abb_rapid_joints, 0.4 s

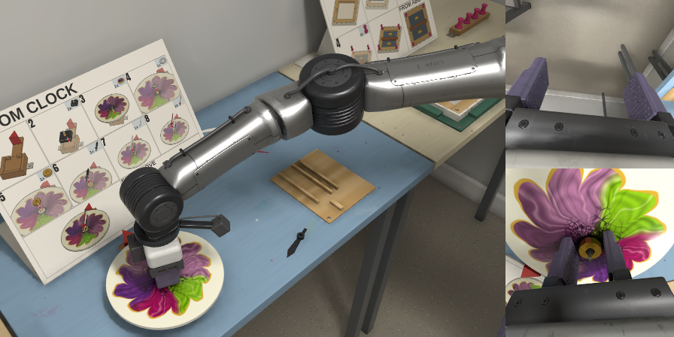R joints 77 47 -91 40 92 -77 -165, 623 -552 61, -1 0 -100, 37 93 -1, 33. L joints 92 12 -82 101 94 -98 89, 447 -40 263, 0 0 -100, 0 -100 0, 94. Torso joints 362. Base. Camera 880 -57 798, -50 -54 -68, -74 68 1
T_ROB_R: MoveAbsJ [77.2,46.5,-91.0,40.1,92.1,-77.2,-164.5], vmax, fine, tool0;
T_ROB_R: g_MoveTo 33.1;
T_ROB_L: MoveAbsJ [92.1,12.0,-81.8,101.0,93.7,-98.0,89.4], vmax, fine, tool0;
T_ROB_L: g_MoveTo 94.0;
Set_torso [362.4];
Set_base [0.0,0.0,0.0];

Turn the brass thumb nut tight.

T_ROB_R: MoveAbsJ [77.2,46.5,-91.0,40.1,92.1,-77.1,-164.4], vmax, fine, tool0;
T_ROB_R: g_MoveTo 1.2;
Set_base [0.0,-0.2,0.0];
